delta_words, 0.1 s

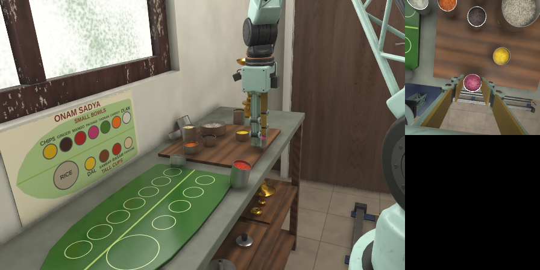R 171 391 1033, 0 100 0, 45 0 89, 50. Base. Camera 456, -2 34 94, 100 5 0

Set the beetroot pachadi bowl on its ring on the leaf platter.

R up 16 tipaway 0 close 10 B500500500
